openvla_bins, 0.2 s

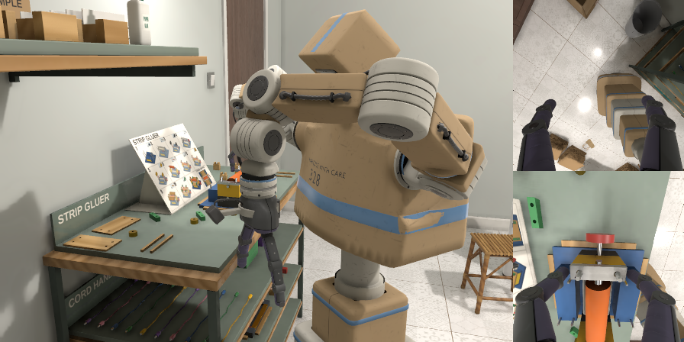R -44 -8 1807, 1 97 24, 96 6 -29, 88, tips 0 -53 146, 0 52 147. L 5 180 766, 1 97 24, -42 -21 88, 126, tips 0 75 146, 0 -74 147. Base. Camera 1354, -1 -97 -24

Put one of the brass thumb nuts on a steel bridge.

128 128 128 128 128 128 185 128 129 128 128 127 128 128 128 128 128 128 128 255 128 128 128 128 128 128 128 128 128
